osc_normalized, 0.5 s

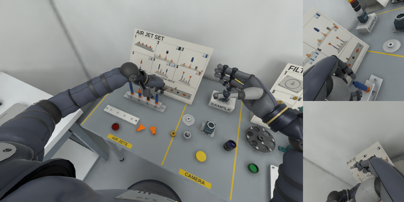R 430 -86 1225, 8 100 -3, 100 -8 -6, 96, tips 15 -12 123, 21 106 124, 4 106 125, -13 107 122, -28 104 102. L 541 111 958, 3 -4 -100, -70 71 -6, 15, tips 15 -25 124, 15 -68 125, 7 -43 69, -10 -42 60, -22 -39 55. Base. Head 16 54. Camera 121 20 1501, 56 16 -81, 27 -96 0

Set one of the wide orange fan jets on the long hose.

[0.000, 0.000, 0.000, 0.000, 0.000, 0.000, -1.00, 0.000, 0.000, 0.000, 0.000, 0.000, 0.000, 0.000, 0.000, 0.000, 0.000, 0.000, 0.000, 0.000, 0.000, 0.000, -0.192, 0.061, 0.105, 0.004, 0.145, -0.393, 0.69, 0.000, 0.000, 0.000, 0.000, 0.000, 0.000, -0.004, 0.007, 0.019, 0.000, -0.004, 0.025, 0.003, 0.001, 0.023, 0.000, 0.000, 0.000, 0.000, 0.000]
